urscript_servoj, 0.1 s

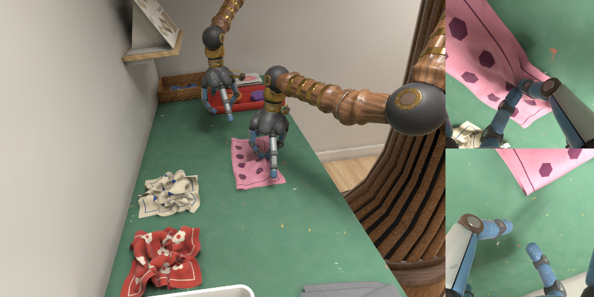R joints 32 85 -118 87 86 -62 46, 713 -169 138, 0 0 -100, 98 19 0, 39, tips 0 -29 178, 146 0 157, 0 30 178, -146 0 158. L joints 46 45 -104 104 34 -86 65, 582 74 46, 17 0 -99, -99 -1 -17, 0, tips 0 10 179, 140 0 161, 0 -8 176, -140 0 160. Torso joints 482. Base. Camera 731 965 644, 0 -85 -52, -99 7 -10
servoj([0.5670, 1.4854, -2.0605, 1.5170, 1.4994, -1.0779, 0.8034]) # right
rq_move(204) # right
set_thumb([0.000, -0.029, 0.178]) # right
set_index([0.146, 0.000, 0.157]) # right
set_middle([0.000, 0.030, 0.178]) # right
set_ring([-0.146, 0.000, 0.158]) # right
servoj([0.8002, 0.7789, -1.8182, 1.8194, 0.5882, -1.5047, 1.1350]) # left
rq_move(255) # left
set_thumb([0.000, 0.010, 0.179]) # left
set_index([0.140, 0.000, 0.161]) # left
set_middle([0.000, -0.008, 0.176]) # left
set_ring([-0.140, 0.000, 0.160]) # left
set_torso([0.482])
set_base([0.000, 0.000, 0.0000])

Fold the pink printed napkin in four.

servoj([0.5668, 1.4851, -2.0604, 1.5160, 1.4998, -1.0779, 0.8027]) # right
servoj([0.7832, 0.7800, -1.7997, 1.7930, 0.6099, -1.5058, 1.1206]) # left
set_thumb([0.000, 0.005, 0.176]) # left
set_middle([0.000, 0.001, 0.170]) # left
set_ring([-0.141, 0.000, 0.160]) # left
